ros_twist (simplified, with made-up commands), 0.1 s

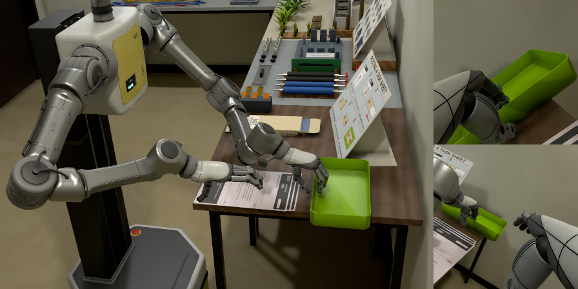R 510 -305 135, 27 25 -93, 95 10 30, 104, tips 6 -39 115, 25 142 112, 6 143 112, -12 143 108. L 724 -101 29, 30 -1 -95, -95 3 -30, 19, tips 16 -32 134, 25 -68 135, 6 -66 135, -11 -66 131. Base. Camera 835 -1506 1000, -25 83 -49, 97 24 -7

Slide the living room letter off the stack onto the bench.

right_twist: {linear: {x: 0.000, y: 0.000, z: 0.000}, angular: {x: 0.00, y: 0.00, z: 0.00}}
right_gripper: {position: 0.104}
right_thumb: {thumb_x: 0.000, thumb_y: 0.000, thumb_z: 0.000}
right_index: {index_x: 0.000, index_y: 0.000, index_z: 0.000}
right_middle: {middle_x: 0.000, middle_y: 0.000, middle_z: 0.000}
right_ring: {ring_x: 0.000, ring_y: 0.000, ring_z: 0.000}
left_twist: {linear: {x: 0.000, y: 0.000, z: 0.000}, angular: {x: 0.00, y: 0.00, z: 0.00}}
left_gripper: {position: 0.034}
left_thumb: {thumb_x: 0.000, thumb_y: 0.000, thumb_z: 0.000}
left_index: {index_x: 0.000, index_y: 0.000, index_z: 0.000}
left_middle: {middle_x: 0.000, middle_y: 0.000, middle_z: 0.000}
left_ring: {ring_x: 0.000, ring_y: -0.044, ring_z: 0.004}
cmd_vel: {linear: {x: 0.000, y: 0.000}, angular: {z: 0.00}}
